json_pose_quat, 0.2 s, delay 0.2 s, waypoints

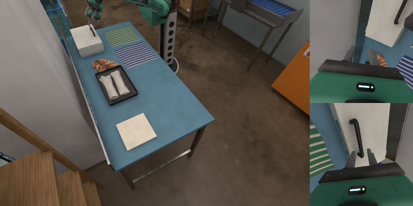R 657 -88 159, 50 0 -87, 87 1 50, 36. L 674 95 330, 70 0 -71, -71 0 -70, 44. Base. Camera 855 1535 967, -28 -53 -80, -88 48 -1
{"right": {"position": [0.657, -0.088, 0.159], "rotation": [0.185, 0.680, 0.686, 0.182], "gripper": 0.036}, "left": {"position": [0.674, 0.095, 0.330], "rotation": [0.268, -0.654, 0.653, -0.270], "gripper": 0.044}, "base": [0.000, 0.000, 0.000]}

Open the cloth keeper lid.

{"right": {"position": [0.673, -0.088, 0.129], "rotation": [0.181, 0.678, 0.689, 0.179], "gripper": 0.030}, "left": {"position": [0.674, 0.095, 0.329]}, "base": [0.000, -0.001, 0.000]}
